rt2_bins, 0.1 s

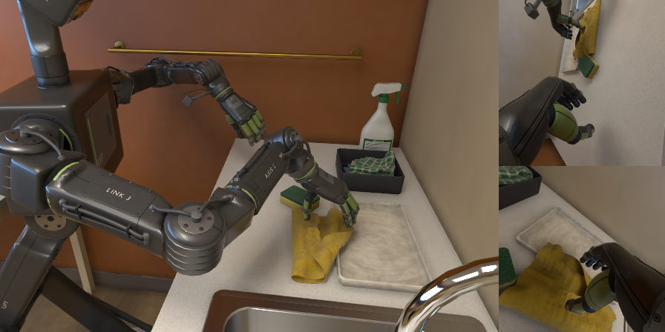R 609 -87 980, 4 7 -100, 99 -14 3, 75, tips 15 2 125, 21 92 126, 4 92 126, -13 93 121, -27 91 108. L 439 242 1041, 32 22 -92, -57 82 0, 42, tips 15 -19 124, 21 -75 125, 4 -76 126, -13 -76 122, -28 -77 109. Base. Camera 382 -795 1483, 6 89 -46, 100 -6 0

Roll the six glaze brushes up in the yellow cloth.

0 122 129 127 128 128 128 53 128 128 128 128 128 128 128 128 128 128 128 128 128 128 128 128 128 128 128 128 128 145 128 128 128 128 128 128 128 128 128 128 128 128 128 128 128 128 128 128
